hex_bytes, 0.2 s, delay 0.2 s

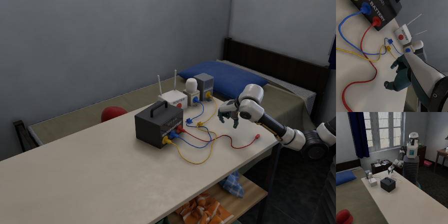R 261 709 1105, 16 96 23, -76 -3 65, 30, tips 15 14 125, 15 74 126, 7 44 75, -10 40 66, -21 39 60. Base. Camera 767, 0 51 86, 100 1 0

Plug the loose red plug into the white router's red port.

7EC7D580B7F97D2800CE18058057ED8077B77ED8007F97EC800800800800800800800800800
